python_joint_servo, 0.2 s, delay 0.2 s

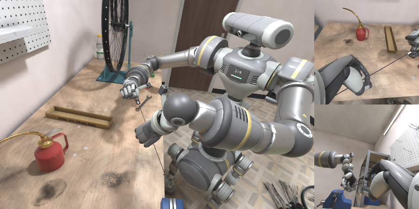R joints 46 64 -43 107 18 25 78, 604 -170 1087, 34 89 -30, 52 9 85, 0, tips 15 31 91, 16 45 92, 6 37 58, -9 34 51, -18 33 47. L joints 95 16 -69 67 94 -80 39, 644 -54 1046, -59 -32 -74, -79 42 45, 0, tips 14 -33 91, 16 -43 92, 6 -37 57, -8 -34 51, -18 -34 47. Torso joints 223. Camera 938 215 1413, -64 -55 -54, -71 69 13
right.servo_j([0.810, 1.114, -0.747, 1.861, 0.314, 0.442, 1.362])
right.gripper.move(0.000)
right.move_thumb(0.015, 0.031, 0.091)
right.move_index(0.016, 0.045, 0.092)
right.move_middle(0.006, 0.037, 0.058)
right.move_ring(-0.009, 0.034, 0.051)
right.move_little(-0.018, 0.033, 0.047)
left.servo_j([1.655, 0.271, -1.208, 1.165, 1.642, -1.390, 0.674])
left.gripper.move(0.000)
left.move_thumb(0.014, -0.033, 0.091)
left.move_index(0.016, -0.043, 0.092)
left.move_middle(0.006, -0.037, 0.057)
left.move_ring(-0.008, -0.034, 0.051)
left.move_little(-0.018, -0.034, 0.047)
torso.move(0.223)

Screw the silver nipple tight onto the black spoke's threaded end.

right.servo_j([0.633, 1.112, -0.529, 2.073, 0.616, -0.072, 1.498])
right.move_thumb(0.015, 0.034, 0.089)
right.move_index(0.016, 0.042, 0.091)
right.move_little(-0.017, 0.033, 0.047)
left.servo_j([1.655, 0.270, -1.208, 1.163, 1.641, -1.390, 0.674])
left.move_thumb(0.015, -0.035, 0.090)
left.move_index(0.016, -0.041, 0.090)
left.move_middle(0.005, -0.037, 0.057)
left.move_ring(-0.008, -0.035, 0.051)
